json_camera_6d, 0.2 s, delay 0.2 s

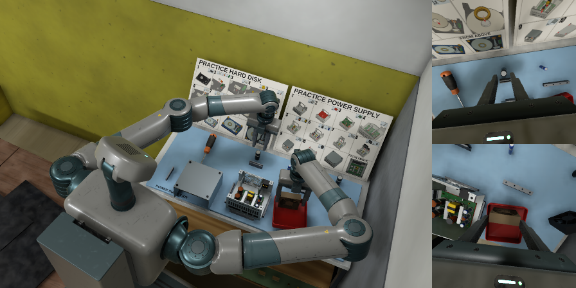R 288 218 1655, -4 62 78, 98 16 -8, 90. L 184 5 1791, -4 63 78, 92 32 -21, 36. Base. Camera 1496, 4 -63 -78
{"right": {"position": [0.288, 0.218, 1.655], "rotation": [0.172, -0.766, 0.619, 0.984, 0.157, -0.080], "gripper": 0.090}, "left": {"position": [0.184, 0.005, 1.791], "rotation": [0.386, -0.710, 0.589, 0.921, 0.324, -0.214], "gripper": 0.036}, "base": [0.000, 0.000, 0.000]}

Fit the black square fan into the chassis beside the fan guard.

{"right": {"position": [0.293, 0.198, 1.629], "rotation": [0.163, -0.767, 0.620, 0.986, 0.150, -0.074], "gripper": 0.090}, "left": {"position": [0.184, 0.005, 1.791], "rotation": [0.387, -0.710, 0.589, 0.921, 0.324, -0.214], "gripper": 0.036}, "base": [0.000, 0.000, 0.000]}
